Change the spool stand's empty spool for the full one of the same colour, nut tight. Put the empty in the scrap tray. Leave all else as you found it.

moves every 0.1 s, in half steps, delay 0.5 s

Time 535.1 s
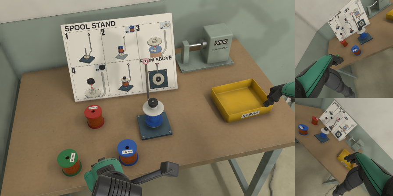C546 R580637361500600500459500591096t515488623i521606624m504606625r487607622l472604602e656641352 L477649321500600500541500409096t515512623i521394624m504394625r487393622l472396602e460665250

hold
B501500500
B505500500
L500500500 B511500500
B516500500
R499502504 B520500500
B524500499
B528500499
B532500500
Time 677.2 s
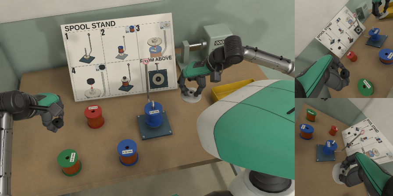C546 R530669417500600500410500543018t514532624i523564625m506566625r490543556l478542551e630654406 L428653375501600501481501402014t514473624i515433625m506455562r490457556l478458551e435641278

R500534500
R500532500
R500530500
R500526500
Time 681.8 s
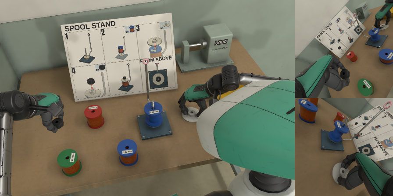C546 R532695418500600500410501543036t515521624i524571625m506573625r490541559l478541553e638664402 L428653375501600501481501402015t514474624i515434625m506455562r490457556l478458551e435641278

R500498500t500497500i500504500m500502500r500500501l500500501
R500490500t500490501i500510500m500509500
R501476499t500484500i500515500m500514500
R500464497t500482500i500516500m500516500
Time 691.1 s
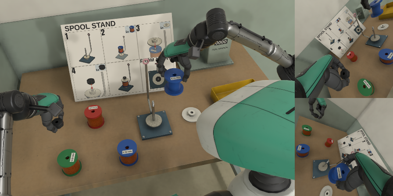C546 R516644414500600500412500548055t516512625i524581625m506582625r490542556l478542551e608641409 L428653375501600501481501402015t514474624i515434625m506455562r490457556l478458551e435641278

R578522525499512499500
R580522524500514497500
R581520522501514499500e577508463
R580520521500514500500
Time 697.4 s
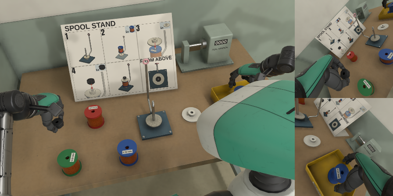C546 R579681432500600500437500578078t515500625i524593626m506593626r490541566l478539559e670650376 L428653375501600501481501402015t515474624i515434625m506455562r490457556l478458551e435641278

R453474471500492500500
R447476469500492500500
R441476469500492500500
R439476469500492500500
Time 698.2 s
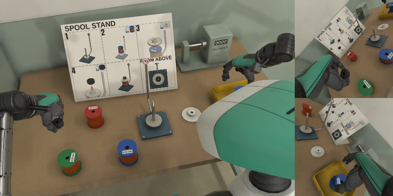C546 R569667425500600500433500574078t515500625i524593626m506593626r490541566l478539559e661652387 L428653375501600501481501402015t515474624i515434625m506455562r490457556l478458551e435641278

R428486459500490500500
R427494461499490501500
R426498462499488501500 Lt500486497
R424498463500488500500e430488521
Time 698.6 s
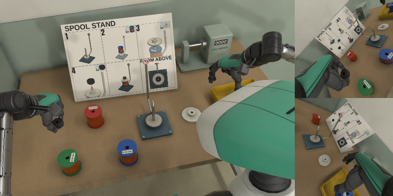C546 R555662418500600500428500570078t515500625i524593626m506593626r490541566l478539559e649652397 L428653375501600501481501402015t515474624i515434625m506455562r490457556l478458551e435641278

R424498463501490501500
R424498461501490501500
R427500461500488500500
R431502462500488500500
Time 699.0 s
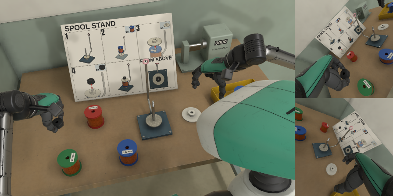C546 R540659409500600499423501564078t515500625i524593626m506593626r490541566l478539559e633651406 L428653375501600501481501402015t515474624i515434625m506455562r490457556l478458551e435641278

R431502462500490503500
R431502462500490503500
R431500462500490503500
R431500462500490500500e436484491
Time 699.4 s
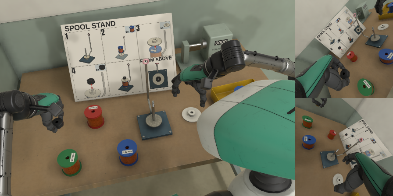C546 R524658401501600500418501558078t515500625i524593626m506593626r490541566l478539559e616649409 L428653375501600501481501402015t514474624i515434625m506455562r490457556l478458551e435641278

R434498462500492500500
R437498465501492501500
R440498467500494503500
R446504467
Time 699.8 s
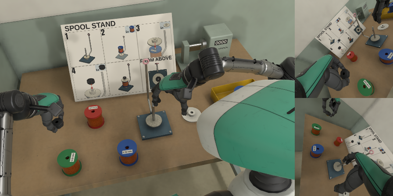C546 R508659393501600499414501551078t515500625i524593626m506593626r490541566l478539559e601647409 L428653375501600501481501402015t514474624i515434625m506455562r490457556l478458551e435641278

R450512469
R453520468
R457526473
R464526477
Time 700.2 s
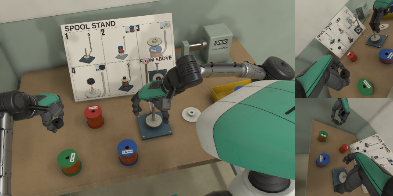C546 R494659385501600500411501545078t515500625i524593626m506593626r490541566l478539559e587644407 L428653375501600501481501402015t514474624i515434625m506455562r490457556l478458551e435641278

R476528485
R483532492e493506496
R491534495
R496532496
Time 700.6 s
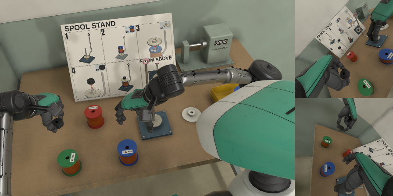C546 R482662378501600499410501544078t515500625i524593626m506593626r490541566l478539559e576643403 L428653375501600501481501402015t514474624i515434625m506455562r490457556l478458551e435641278

R499522499
hold
hold
hold
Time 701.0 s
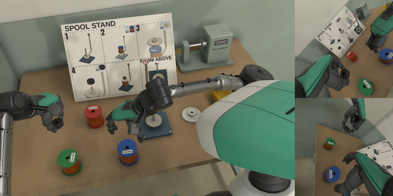C546 R476668374501600499410501544078t515500625i524593626m506593626r490541566l478539559e572645400 L428653375501600501481501402015t514474624i515434625m506455562r490457556l478458551e435641278

hold
R501506499t500501500i500499500m500499500
R501514499
R500520500t500508500i499496500m500496499r500500499l500500499
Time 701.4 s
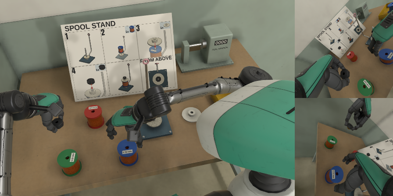C546 R476673374500600499410500544078t515500625i524593626m506593626r490541566l478539559e572647400 L428653375501600501481501402015t514474624i515434625m506455562r490457556l478458551e435641278

R501524501t500503500i500498500m500498500r500499500l501500500 Lt502486497
R503526500t500507500i500496500m500496500
R501526499t499499500i501500500m500501500r500500501l500500501
R500524500i500501500m500501500
R501524499
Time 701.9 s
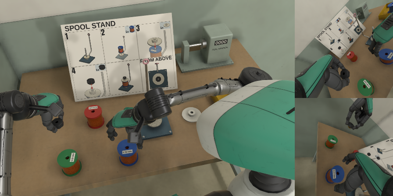C546 R476675374500600499410500544076t516501625i524592626m506592626r490541566l478539559e572648401 L428653375501600501481501402015t514474624i515434625m506455562r490457556l478458551e435641278

R501522499
R500516500
R500508500
hold
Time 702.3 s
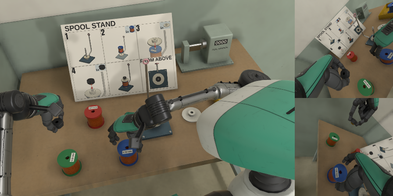C546 R476680374500600499410500544069t515506625i524589626m506589625r490540566l479539560e573651401 L428653375501600501481501402015t514474624i515434625m506455562r490457556l478458551e435641278

hold
R500500500
Rt500501500i500498500m500497500
Rt500503500i500496500m500495500
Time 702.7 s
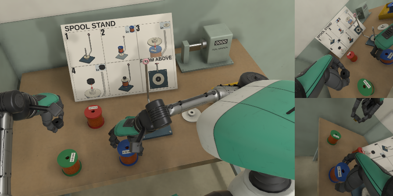C546 R476685374500600499410500544071t515504625i524590626m506590625r490540566l478539560e573653401 L428653375501600501481501402015t514474624i515434625m506455562r490457556l478458551e435641278

Ri500496500m500495500
Rt500503500i500496500m500495500
Rt500503500i500496500m500495500
Rt500503500i500496500m501500500
Rt500503500i500495500m500501500
Rt500503500i500495500
Rt500504500i500501500
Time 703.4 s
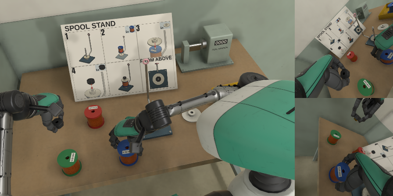C546 R476685374500600499410500544065t515506625i524587626m506586625r490540566l478539560e573654401 L428653375501600501481501402015t514474624i515434625m506455562r490457556l478458551e435641278

Ri500498500m500497500
Rt501516498i499492499m500491498r500500497l501501498
Rt502527495i499485498m500486497
Rt502531494i498483498m500485497r500500497l501500497
Rt502532493i498481497m500483496r500500497l500500497
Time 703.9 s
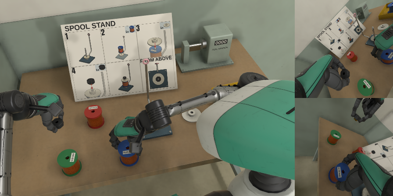C546 R476685374500600499410500544059t515510625i524582626m506585626r490540566l478539560e573654401 L428653375501600501481501402015t514474624i515434625m506455562r490457556l478458551e435641278

Rr500500497
Rr500500497l500500498
Rt502533493m500485497r500500497l501501498
hold
Rr500501497l500501498
hold
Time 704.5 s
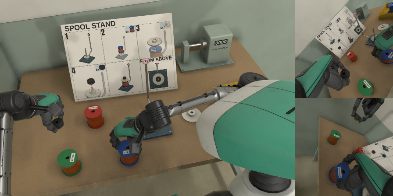C546 R476685374500600499410501544054t515513624i524581625m506582625r490540563l479540557e573654401 L428653375501600501481501402015t514474624i515434625m506455562r490457556l478458551e435641278

Rl500500498
R501496499
Rr499501499l500501499
hold
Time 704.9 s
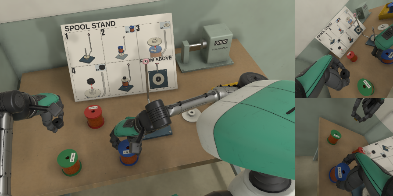C546 R476685374500600499410501544053t515512625i524580625m506581625r491540559l479540554e573654401 L428653375501600501481501402015t514474624i515434625m506455562r490457556l478458551e435641278

hold
R501486501r500502499
R500476500
R499470499
